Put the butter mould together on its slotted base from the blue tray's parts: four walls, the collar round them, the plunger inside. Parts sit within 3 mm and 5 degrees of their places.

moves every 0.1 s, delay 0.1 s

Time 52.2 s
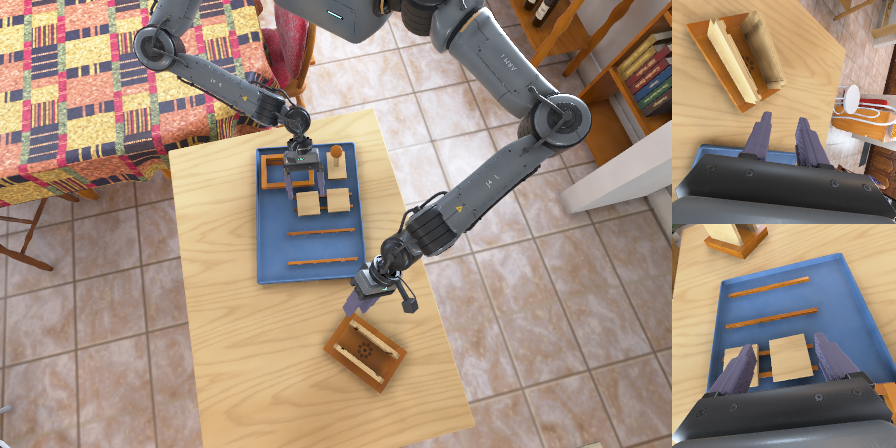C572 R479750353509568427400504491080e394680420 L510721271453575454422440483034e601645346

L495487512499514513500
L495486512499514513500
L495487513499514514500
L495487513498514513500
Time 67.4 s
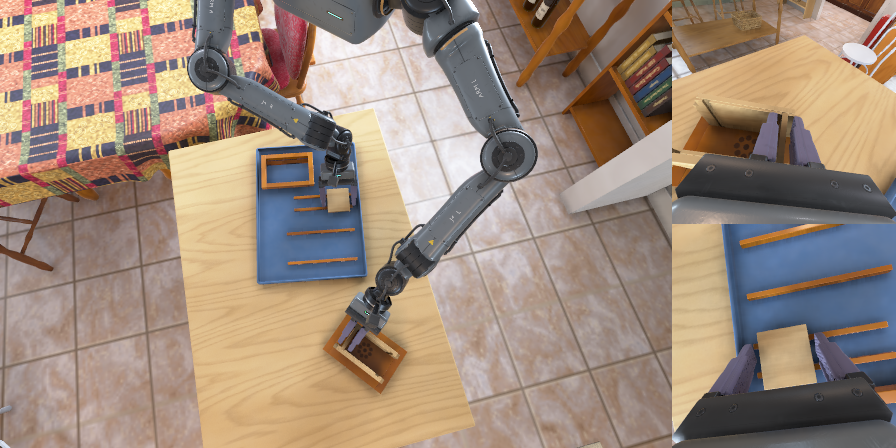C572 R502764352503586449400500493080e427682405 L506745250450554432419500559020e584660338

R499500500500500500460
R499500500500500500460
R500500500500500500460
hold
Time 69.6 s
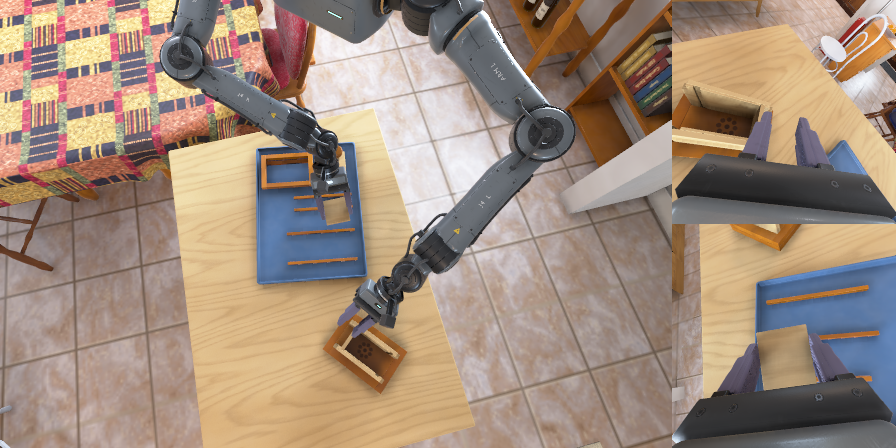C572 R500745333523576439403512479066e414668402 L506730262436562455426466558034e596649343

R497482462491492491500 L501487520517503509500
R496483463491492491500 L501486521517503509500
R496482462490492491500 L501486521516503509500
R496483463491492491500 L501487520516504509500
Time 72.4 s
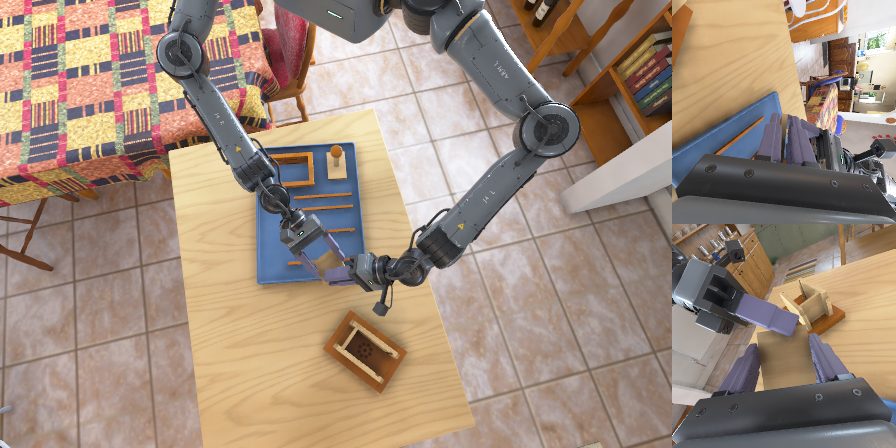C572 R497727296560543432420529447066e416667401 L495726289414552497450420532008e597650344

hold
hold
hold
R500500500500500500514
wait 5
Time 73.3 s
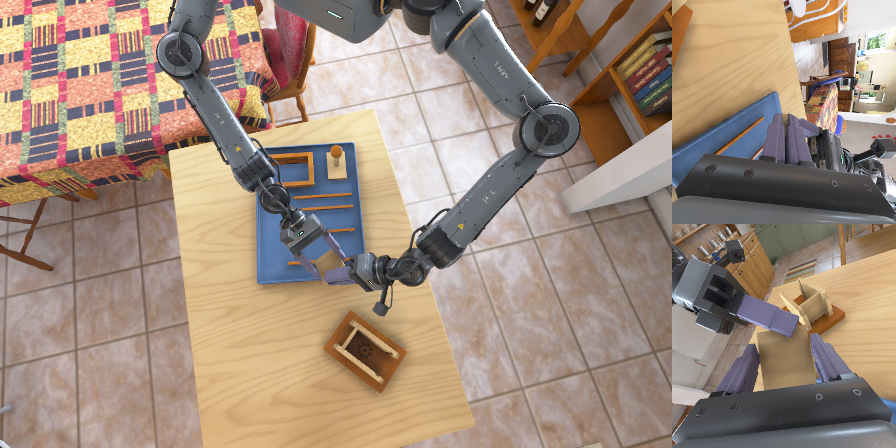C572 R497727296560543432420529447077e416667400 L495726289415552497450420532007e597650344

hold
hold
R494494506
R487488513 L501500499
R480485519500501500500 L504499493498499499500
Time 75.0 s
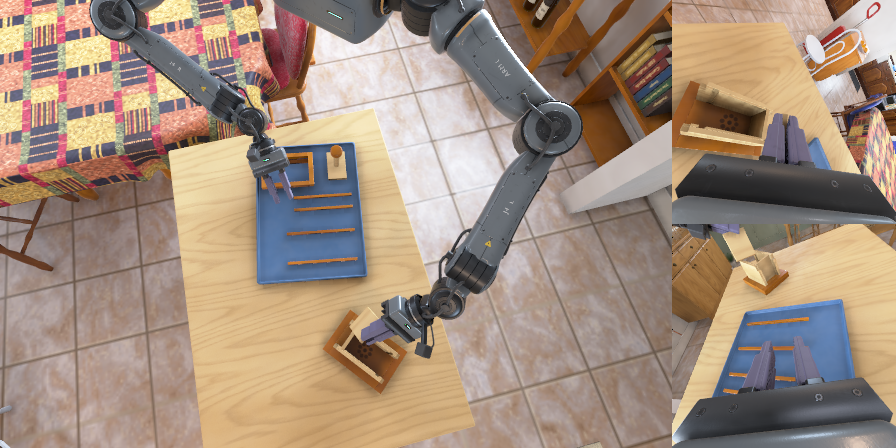C572 R462736348530553421405513473027e375665431 L519721250428558462431450553007e595648342

R475517543500508505500e488524539 L522495466489496495500
R476516541501508505500e491528544 L520497469490496495500
R477515539501508505500e495528546 L517500472491497496500
R479513535500507505500e498524541 L512507480493498497500
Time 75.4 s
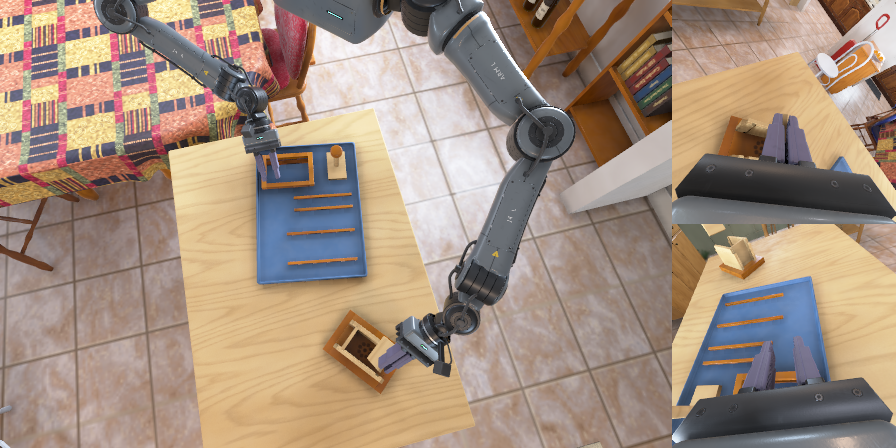C572 R451743367516556419401506485027e370676450 L528719236435556449425464556007e591649340

R482512530500505504500e500517531 L507514488496498498500
R487509522500504503500e501513525 L504515495498499499500
R491505515500503502500e503511522 L501511498
R496503508e502507514 L500506500
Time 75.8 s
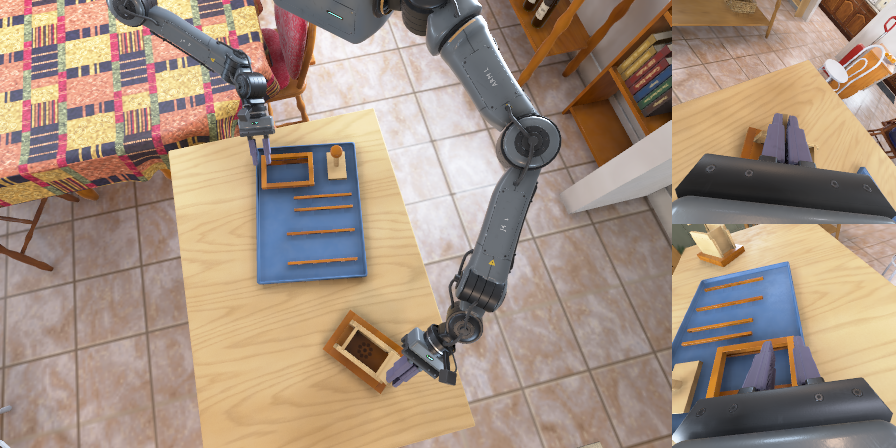C572 R444748379507557418400500492027e371682462 L531725231437555445423469556007e588653338

R498501502
hold
L501499499
hold
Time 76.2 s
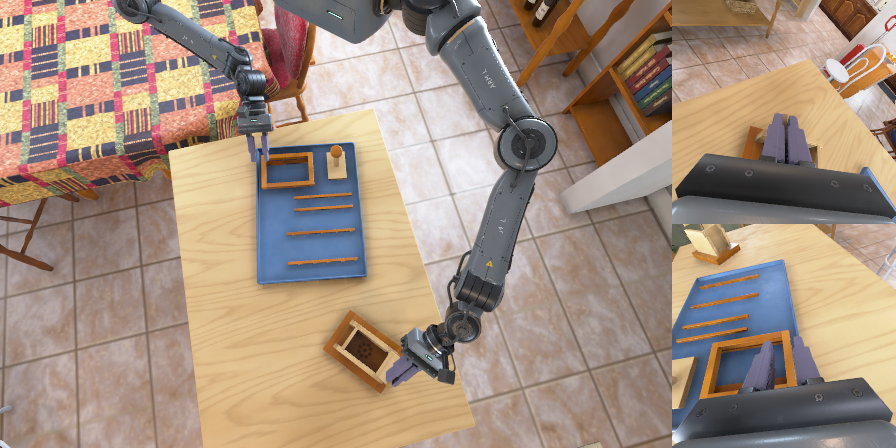C572 R443748380506557418400500493027e371683464 L531726231437555445423469556007e588653338

hold
L500502500
L500504500
L500504500499499501500
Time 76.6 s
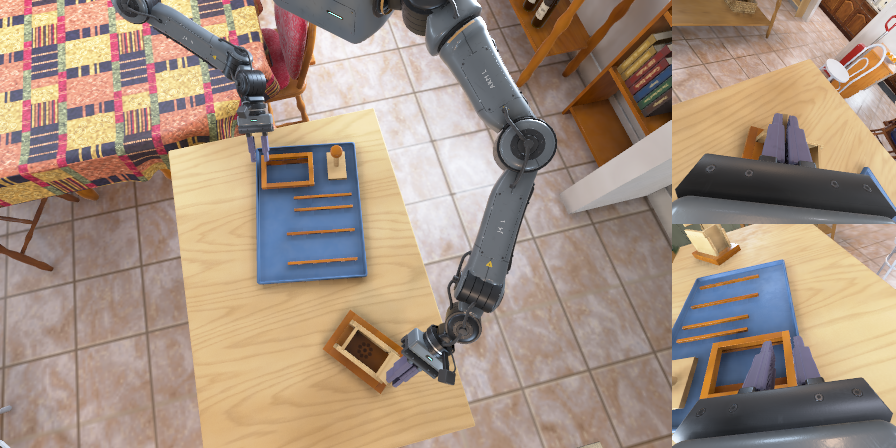C572 R443748380506557418400500493027e371683464 L531726231437555445423469556007e587653338

L500503499
L500502499500500500500
L499501498
L499501500498499501500
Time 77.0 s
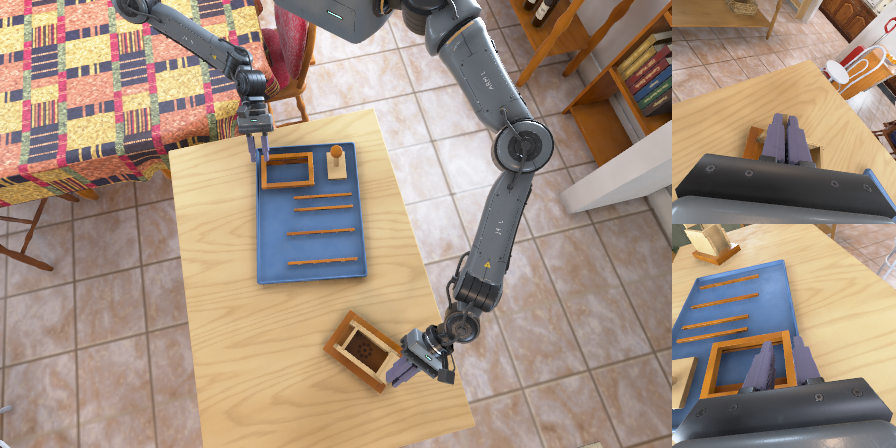C572 R443748380506557418400500493027e371683464 L531727231437554444423469556007e587654338

L501501502496499503500
L503500502496499502500
L502500500498499499500
L500500500497500497500
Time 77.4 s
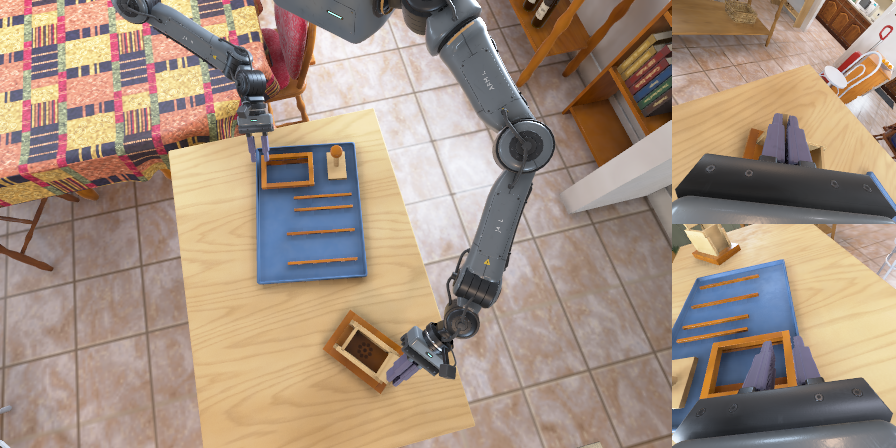C572 R443748380506557418400500493027e371683464 L531728231437550441423470556007e588656339

L498500502496500495500
L497500503496500494500
L497499503496500493500
L497500503496500494500e502493500
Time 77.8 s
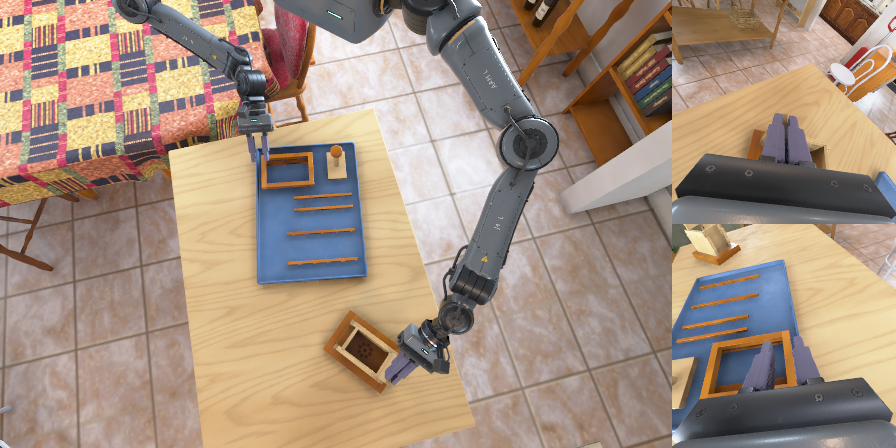C572 R443748380506557418400500493027e371683464 L530728232442552438421481558007e590654340

L497501503496500495500
L496501502495500495500
L496502503496500494500
L497502503497500495500
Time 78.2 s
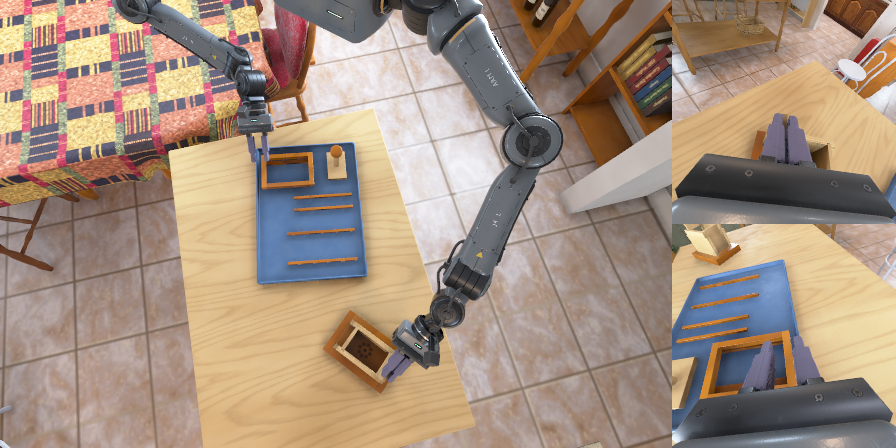C572 R443748380506557418400500493027e371683464 L529728233446552434420490559007e590652340

L497502503497500496500
L497503502497500496500
L497504502497500497500
L497503502498500498500
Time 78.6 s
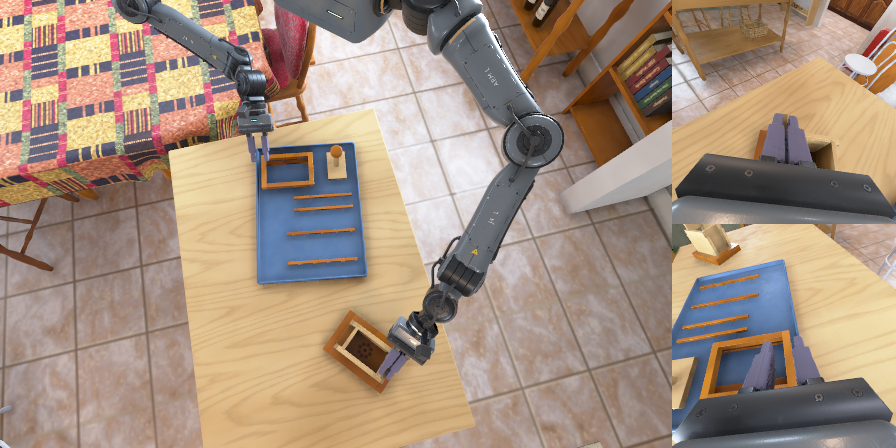C572 R443748380506557418400500493027e371683464 L527729234449552432419499559007e591652340

L499502501
hold
hold
hold
L500507500
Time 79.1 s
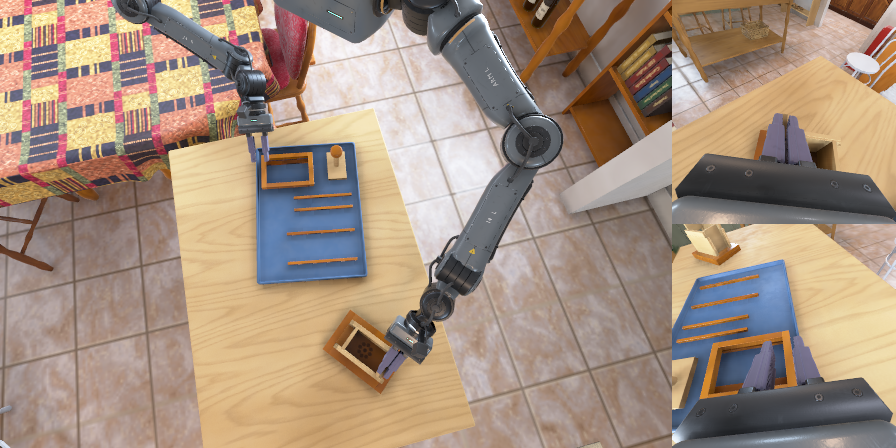C572 R443748380506557418400500493027e371683464 L527730235450553431419500559007e590652340

L500514500
L500517500
L500518500
L499518500
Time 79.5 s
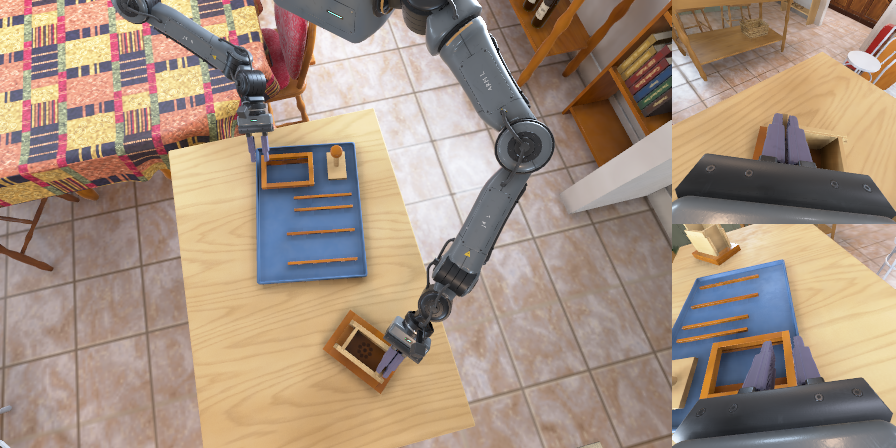C572 R443748380506557418400500493027e371683464 L527737234450553431419500559007e587656339

L500519501
L500515500
L500512500
L500508500
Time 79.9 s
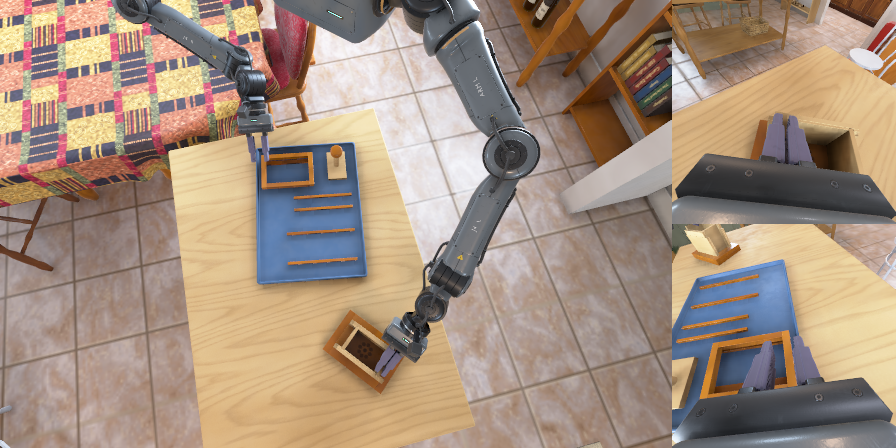C572 R443748380506557418400500493027e371683464 L527744235450553431419500559007e584660338

L500506500
L500503500
hold
hold
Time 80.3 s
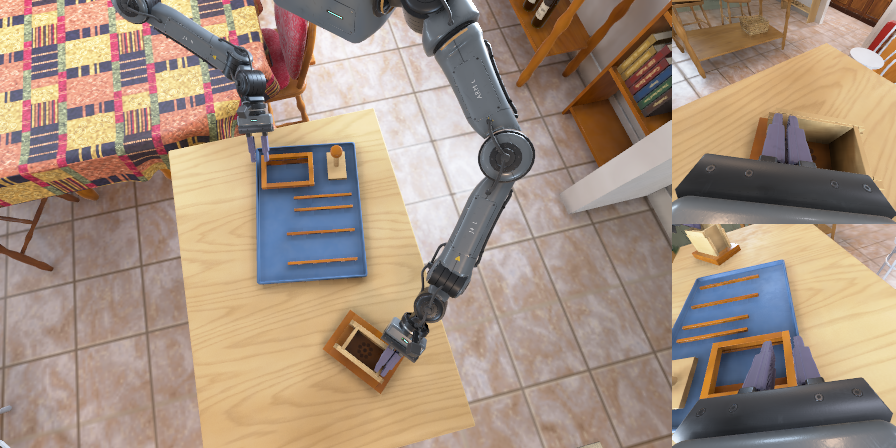C572 R443748380506557418400500493027e371683464 L527745235450553431419500559007e583661338

R500509496 L500501500500500500513
R500518492
R501523491
R501523493
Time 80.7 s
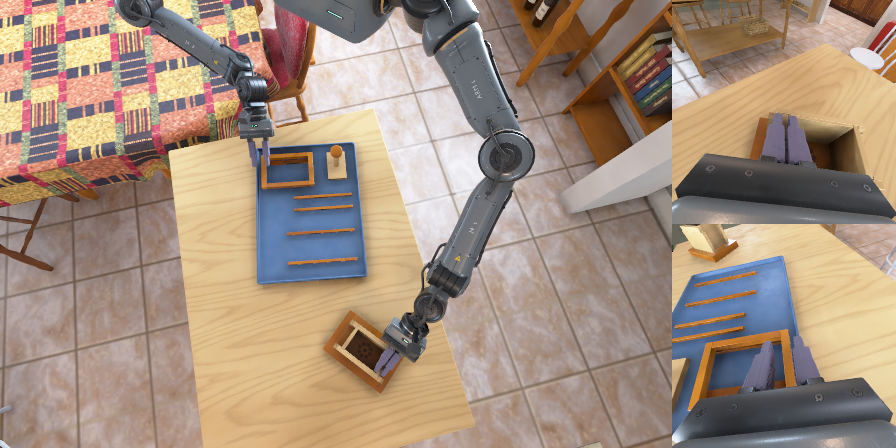C572 R443755377506557418400500493027e373685461 L527745234450553431419500559008e583661338

R500519496
R500514499
R500507500
R500502501
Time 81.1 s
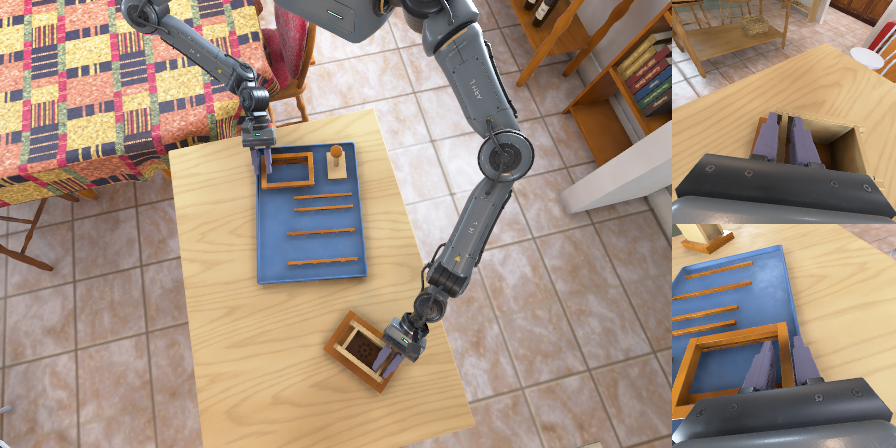C572 R444761376506557418400500493027e375688460 L527745235450553431419500559020e583662338

hold
R500500500500500500473
hold
hold
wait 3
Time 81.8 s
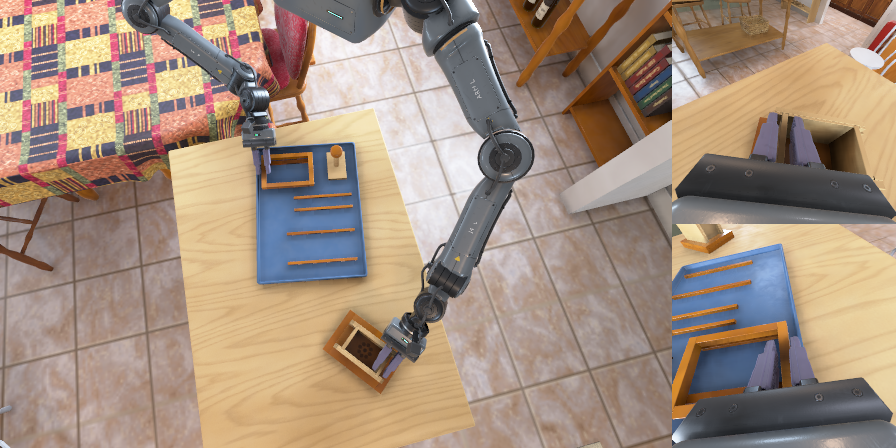C572 R444761376506557418400500493014e375688460 L527745235450553431419500559020e583662338

hold
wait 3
R500490500 L500494500
R500478500 L500487500
R499466500e489486501 L500481500
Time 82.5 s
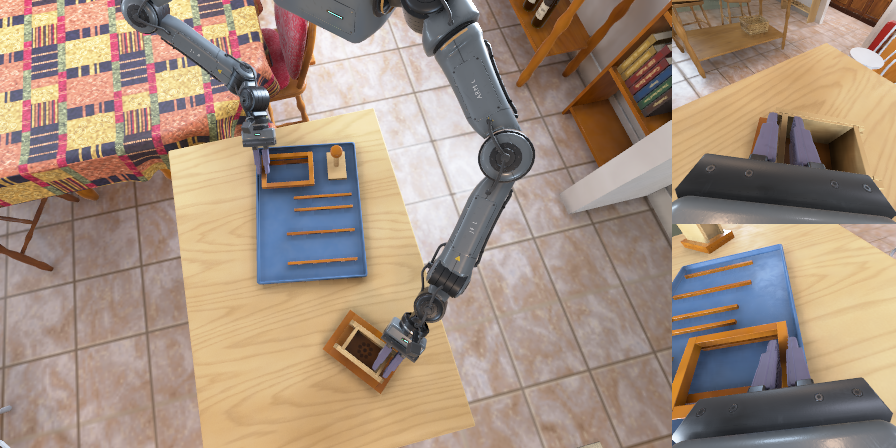C572 R444758377506557418400500493013e374686461 L527744235450553431419500559020e585660339

R500459500e488483501 L500480500
R500456500e489483503 L500481500
R500457499e490483503 L500483500
R500463500e491485502 L500486500
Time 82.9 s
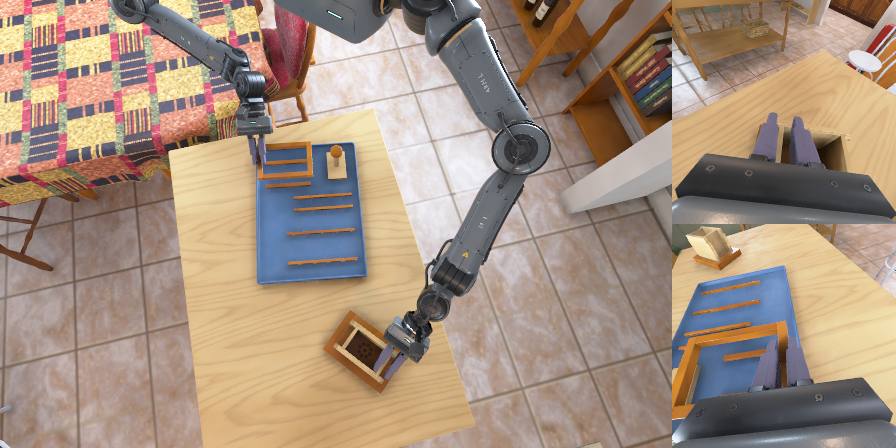C572 R443740377506557418400500493013e368678462 L527735235450553431419500559020e589655340

R500468499 L499490500
R500476499 L500495500
R500483500
R500491500
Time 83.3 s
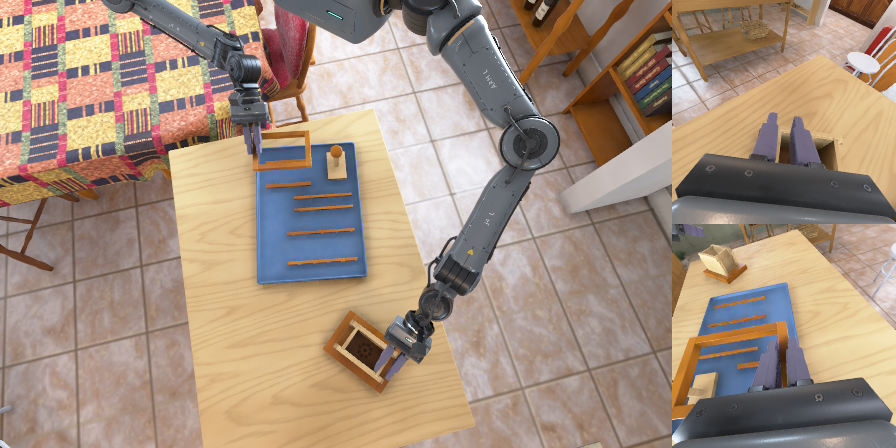C572 R443728376506557418400500493013e366674463 L527732235450553431419500559020e590654340

L500500500
hold
hold
B500500502
B500500508
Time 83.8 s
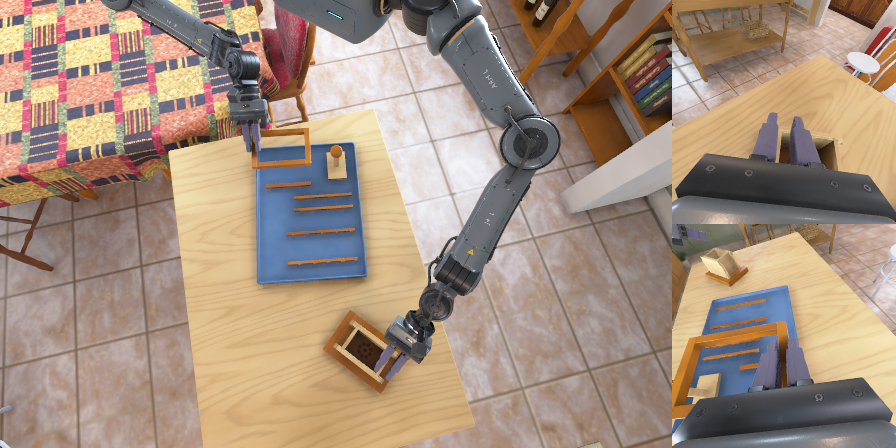C572 R443726376506557418400500493013e365673463 L527732235450553431419500559020e590654340

B500501518
B500501527
B499502536
B499502544
